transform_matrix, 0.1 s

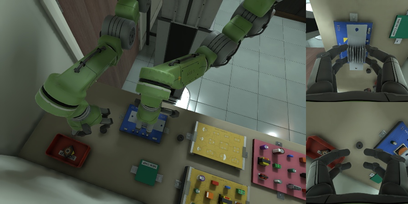R 527 -195 96, -1 0 -100, -61 79 1, 29, tips 19 -22 131, 18 23 131, -18 23 130, -18 -22 130. L 446 -24 95, 4 -4 -100, 100 0 4, 38, tips 18 26 146, 18 -28 146, -18 -28 146, -18 26 146. Base. Camera 625 22 658, -41 -8 -91, -30 95 5
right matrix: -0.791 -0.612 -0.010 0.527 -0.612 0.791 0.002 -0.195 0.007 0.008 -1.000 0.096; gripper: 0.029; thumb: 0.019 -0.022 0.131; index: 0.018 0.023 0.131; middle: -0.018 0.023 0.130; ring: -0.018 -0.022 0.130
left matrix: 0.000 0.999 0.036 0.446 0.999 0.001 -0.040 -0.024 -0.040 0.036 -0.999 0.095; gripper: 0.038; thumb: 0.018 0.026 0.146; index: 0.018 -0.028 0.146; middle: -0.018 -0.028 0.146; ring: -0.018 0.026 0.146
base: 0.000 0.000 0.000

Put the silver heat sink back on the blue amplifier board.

right matrix: -0.763 -0.647 -0.002 0.530 -0.647 0.763 0.002 -0.201 0.000 0.003 -1.000 0.097; index: 0.018 0.023 0.130; middle: -0.018 0.022 0.131
left matrix: 0.005 1.000 0.003 0.437 1.000 -0.005 -0.005 -0.040 -0.005 0.003 -1.000 0.075; gripper: 0.023; thumb: 0.018 -0.001 0.136; index: 0.018 0.008 0.132; middle: -0.018 0.008 0.130; ring: -0.018 -0.007 0.133
